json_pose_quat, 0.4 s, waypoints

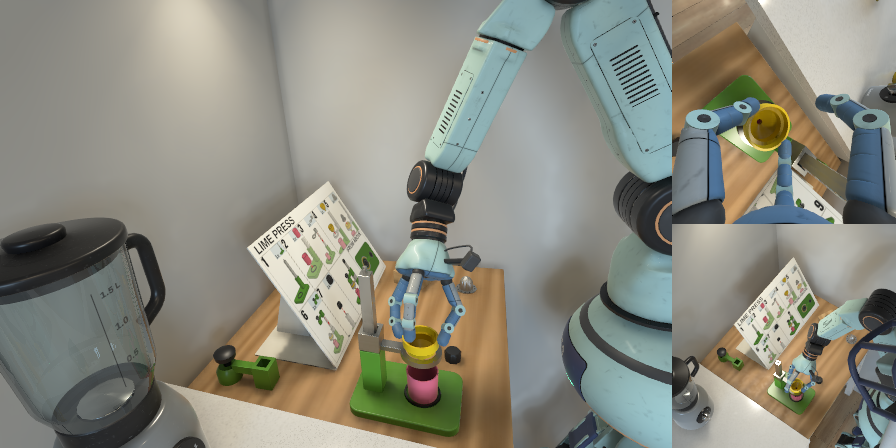R 337 175 995, 3 62 -78, 91 30 28, 69, tips 0 -40 147, 42 24 146, -34 21 147. Base. Camera 245 676 1402, 36 -85 -38, -93 -34 -11
{"arm": {"position": [0.337, 0.175, 0.995], "rotation": [0.165, -0.517, -0.791, -0.284], "gripper": 0.069, "thumb": [0.000, -0.040, 0.147], "index": [0.042, 0.024, 0.146], "middle": [-0.034, 0.021, 0.147]}, "base": [0.000, 0.000, 0.000]}

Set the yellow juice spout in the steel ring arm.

{"arm": {"position": [0.337, 0.175, 0.984], "rotation": [0.164, -0.517, -0.791, -0.284], "gripper": 0.055, "thumb": [0.000, -0.034, 0.146], "index": [0.041, 0.024, 0.146], "middle": [-0.028, 0.013, 0.145]}}
